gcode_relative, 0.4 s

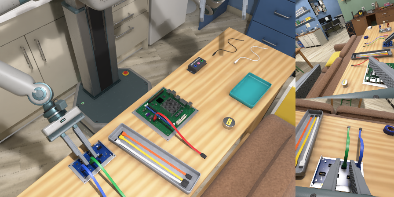R 575 -554 43, 78 0 -62, 0 -100 0, 25. L 631 40 327, 52 -80 -31, -85 -46 -23, 128. Camera 977 -720 832, -43 47 -77, 73 68 2

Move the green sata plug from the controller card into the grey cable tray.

T1 G91 G1 X1.2 Y1.1 Z-1.3 A0.1 B0.1 C0.1 S0.0
T2 G91 G1 X-0.4 Y0.6 Z0.2
